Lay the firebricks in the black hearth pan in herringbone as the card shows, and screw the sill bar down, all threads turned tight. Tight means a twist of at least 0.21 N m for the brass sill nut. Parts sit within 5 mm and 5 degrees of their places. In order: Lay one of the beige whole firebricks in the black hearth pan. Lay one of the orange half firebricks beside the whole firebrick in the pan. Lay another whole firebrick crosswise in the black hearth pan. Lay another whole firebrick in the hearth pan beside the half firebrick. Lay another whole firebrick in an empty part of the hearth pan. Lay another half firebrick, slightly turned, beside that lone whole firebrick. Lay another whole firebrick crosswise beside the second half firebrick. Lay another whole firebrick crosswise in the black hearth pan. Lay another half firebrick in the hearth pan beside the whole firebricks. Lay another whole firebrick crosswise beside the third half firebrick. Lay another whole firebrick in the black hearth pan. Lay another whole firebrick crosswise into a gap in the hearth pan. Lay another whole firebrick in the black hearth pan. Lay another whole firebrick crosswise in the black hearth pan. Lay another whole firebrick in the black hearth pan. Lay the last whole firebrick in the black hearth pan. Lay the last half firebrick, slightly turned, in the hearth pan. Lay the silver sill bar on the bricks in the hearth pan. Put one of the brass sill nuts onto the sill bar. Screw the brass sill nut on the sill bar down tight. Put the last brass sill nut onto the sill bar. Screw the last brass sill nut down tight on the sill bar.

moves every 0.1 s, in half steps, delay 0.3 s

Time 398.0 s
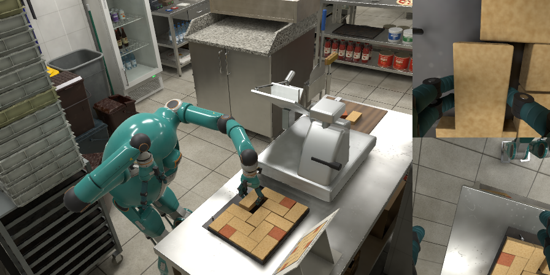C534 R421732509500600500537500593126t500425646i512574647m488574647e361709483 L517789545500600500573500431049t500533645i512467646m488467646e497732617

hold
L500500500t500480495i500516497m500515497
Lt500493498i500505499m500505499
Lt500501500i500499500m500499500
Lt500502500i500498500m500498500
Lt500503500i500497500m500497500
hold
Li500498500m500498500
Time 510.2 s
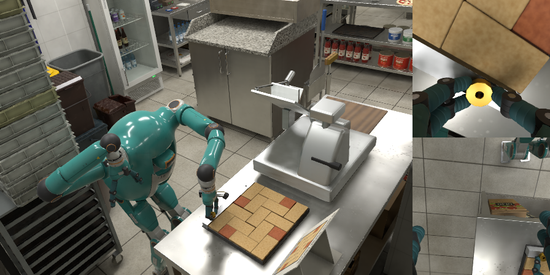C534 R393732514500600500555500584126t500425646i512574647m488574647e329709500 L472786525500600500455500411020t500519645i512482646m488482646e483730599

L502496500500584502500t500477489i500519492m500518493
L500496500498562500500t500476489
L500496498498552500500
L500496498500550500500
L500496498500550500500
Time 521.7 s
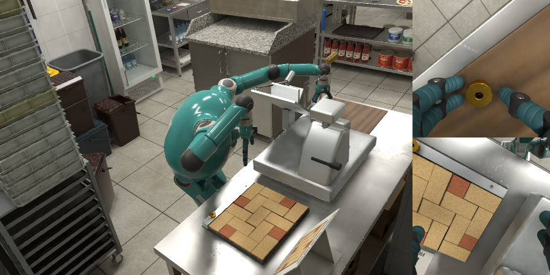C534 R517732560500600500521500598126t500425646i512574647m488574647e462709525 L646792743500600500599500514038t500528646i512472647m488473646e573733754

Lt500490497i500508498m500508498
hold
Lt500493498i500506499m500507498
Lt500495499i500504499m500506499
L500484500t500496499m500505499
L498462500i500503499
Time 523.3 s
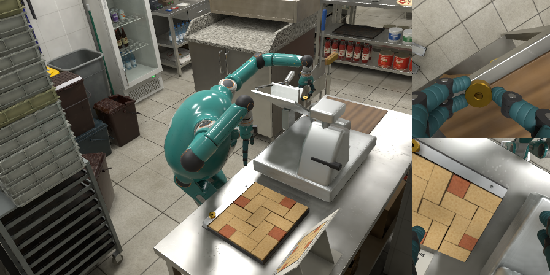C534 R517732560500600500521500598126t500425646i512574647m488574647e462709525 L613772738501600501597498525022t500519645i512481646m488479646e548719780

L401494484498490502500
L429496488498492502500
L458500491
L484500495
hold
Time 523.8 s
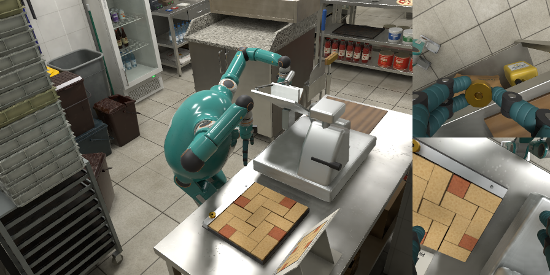C534 R517732560500600500521500598126t500425646i512574647m488574647e462709525 L583769734501600501594499535022t500519645i512481646m488479646e530710788

hold
hold
B497498499
B489494495
B478489490
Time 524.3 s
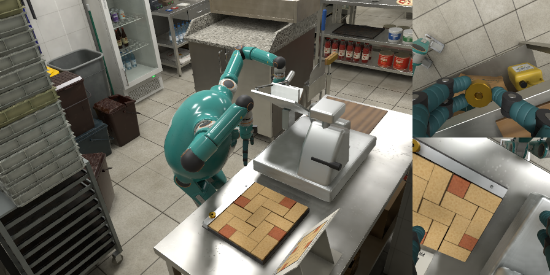C534 R517732560500600500521500598126t500425646i512574647m488574647e462709525 L579769733500600500593500536022t500519645i512481646m488479646e529710788

B468484486
B459479482
B452476479
B447474476
B444472475
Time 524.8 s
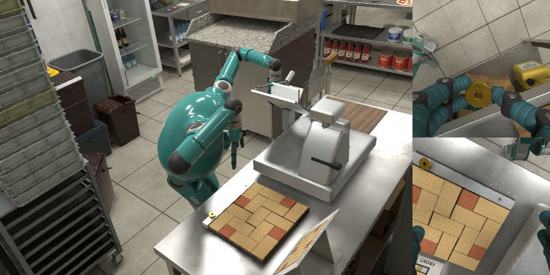C534 R498732555499600500525500597126t500425646i512574647m488574647e442709521 L568769724500600500595500532022t500519645i512481646m488479646e519710781

B443471475
B445472475
B448475477
B454477479
B461480482
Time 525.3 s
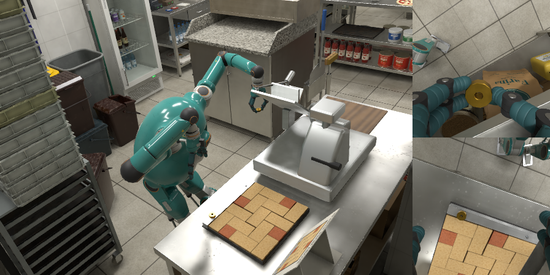C534 R454732544500600501534500594126t500425646i512574647m488574647e395709517 L539769707500600500597500523022t500519645i512481646m488479646e497710768

B470485486
L504502500 B480490491
B491495496
hold
hold
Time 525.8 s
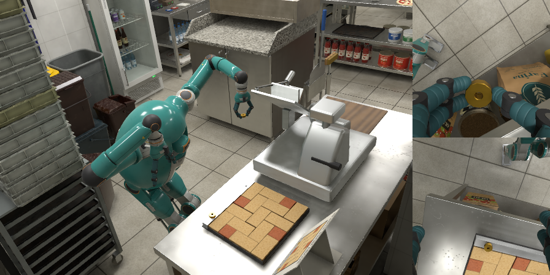C534 R425732540500600501540499592126t500425646i512574647m488574647e365709516 L520769697500600500599500517022t500519645i512481646m488479646e482710761

hold
hold
hold
hold
hold
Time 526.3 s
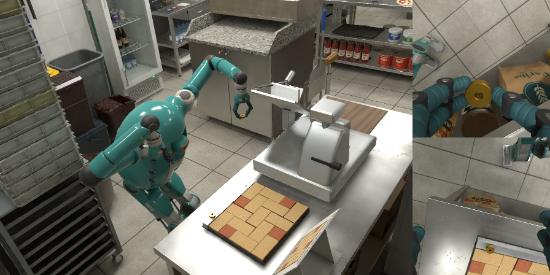C534 R425732540500600500540500592126t500425646i512574647m488574647e365709516 L521769697500600500599500517022t500519645i512481646m488479646e482710761

L495498480500496500500
L487496453500494500500
L481494423500490500500
L474494398500484500500
L471492382500482500500
L471492378500480500500e594530399
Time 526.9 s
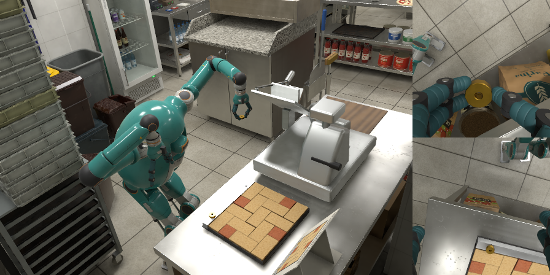C534 R425732540500600500540500592126t500425646i512574647m488574647e364709516 L519768690500600500598500520022t500519645i512481646m488479646e490713757

L473494378500478502500e583518387
L473496376500478500500e571514378
L476498374498478500500e556508371
L479498377498476500500t500492498i500507498
L483500377498474500500
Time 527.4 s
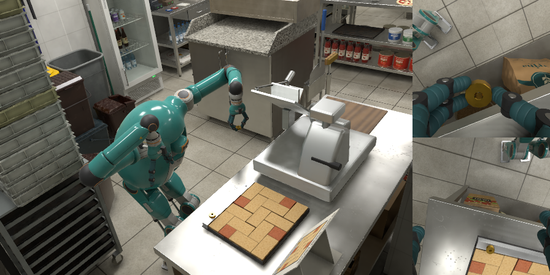C534 R425732540500600500540500592126t500425646i512574647m488574647e365710516 L511767658500600500593500538022t500519645i512481646m488479646e514720728

L485506377500474500500
L490504373500474500500
L494508373498472500500
L501512376498470500500
L509516378498470500500
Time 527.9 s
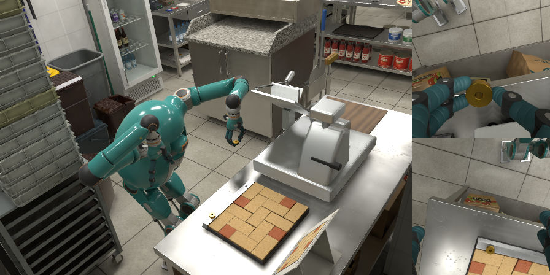C534 R425732540500600500540500592126t500425646i512574647m488574647e364709516 L506767623500600501581500558022t500519645i512481646m488480646e521721691

L517520379498468500500
L525524381498464498500
L535528392498464498500
L540530406496468500500
L538528428496474500500
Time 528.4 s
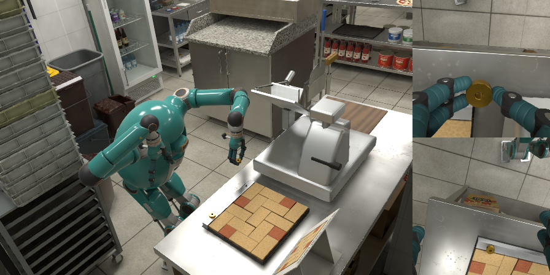C534 R425732540500600500540500592126t500425646i512574647m488574647e364709516 L508771589499600501561500580022t500519645i512481646m488480646e512723659

L531520450498480498500
L522512473498488498500
L511504491
hold
hold
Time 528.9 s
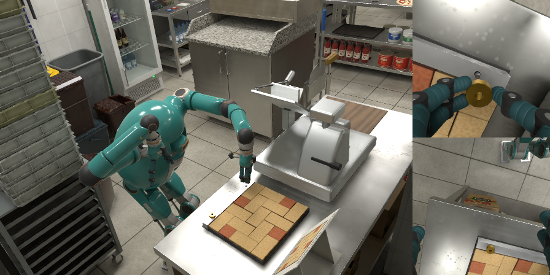C534 R425732540500600500540500592126t500425646i512574647m488574647e364709516 L516778568499600501539500592022t500519645i512481646m488480646e500725640

hold
hold
L490510507
L479520513
L481526511
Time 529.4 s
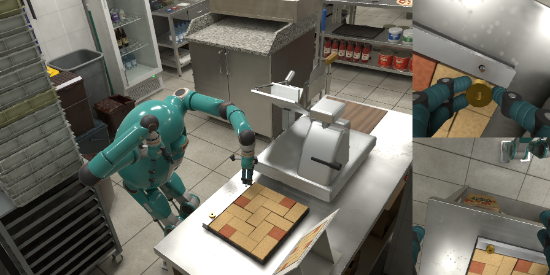C534 R425732540500600500540500592126t500425646i512574647m488574647e364709516 L517778568500600500538500593022t500519645i512481646m488480646e500725640

L490524505
L496520502
L498514500500508500500
L500508498500546500500
L502506498500588500500t500491497i500506498m500506499
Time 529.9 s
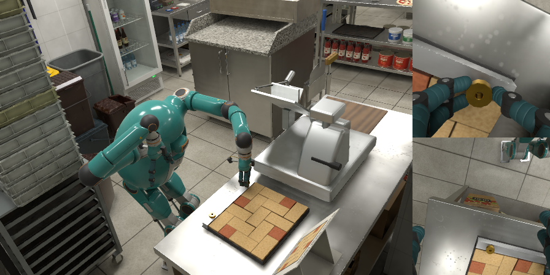C534 R425732540500600500540500592126t500425646i512574647m488574647e364709516 L514784570500600500538500593022t500519645i512481646m488480646e503729644

L502504498500608500500
L502504498500612500500
L502504498500612500500
L500504498500612500500
L500504498500612500500
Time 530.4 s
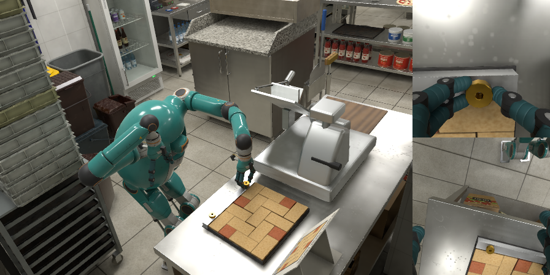C534 R425732540500600500540500592126t500425646i512574647m488574647e364709516 L514785570500600500586500550022t500519645i512481646m488480647e503729644

L500504498500612500500
L502504498500612500500
L502504498500612500500
L502504498500612500500
L500502498500612500500
